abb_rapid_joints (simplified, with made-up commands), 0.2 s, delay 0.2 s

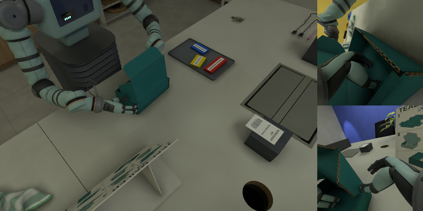R joints 22 13 3 103 77 -73 49, 534 -119 853, 2 87 -50, 100 -3 0, 41, tips 13 15 104, 18 69 105, 4 68 105. L joints 37 27 -34 100 75 -77 -31, 486 41 766, 35 -2 -94, 4 100 -1, 46, tips 12 -10 105, 18 -68 105, 4 -69 106. Torso joints 207. Base. Camera 953 -413 1470, -41 45 -79, 76 65 -3
T_ROB_R: MoveAbsJ [21.9,13.1,2.8,103.0,76.6,-73.0,49.0], v10, fine, tool0;
T_ROB_R: g_MoveTo 41.3;
T_ROB_R: Set_thumb [12.6,14.8,104.4];
T_ROB_R: Set_index [17.8,68.9,105.3];
T_ROB_R: Set_middle [3.9,68.5,104.8];
T_ROB_L: MoveAbsJ [37.1,26.6,-34.0,99.9,74.6,-77.1,-31.2], v10, fine, tool0;
T_ROB_L: g_MoveTo 45.6;
T_ROB_L: Set_thumb [12.4,-10.0,104.8];
T_ROB_L: Set_index [17.9,-67.7,104.8];
T_ROB_L: Set_middle [3.8,-68.6,105.6];
Set_torso [207.5];
Set_base [0.0,0.0,0.0];

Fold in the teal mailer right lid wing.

T_ROB_R: MoveAbsJ [21.8,14.2,-2.2,104.9,73.0,-69.3,52.6], v100, fine, tool0;
T_ROB_R: g_MoveTo 50.5;
T_ROB_R: Set_thumb [13.3,6.0,104.3];
T_ROB_R: Set_index [18.4,69.0,105.2];
T_ROB_L: MoveAbsJ [37.2,26.2,-34.7,99.0,73.5,-77.4,-31.1], v30, fine, tool0;
T_ROB_L: g_MoveTo 48.5;
T_ROB_L: Set_thumb [12.6,-10.4,104.6];
T_ROB_L: Set_index [21.0,-74.7,105.8];
T_ROB_L: Set_middle [3.8,-68.7,105.7];
Set_torso [206.4];
Set_base [-0.1,0.0,0.0];
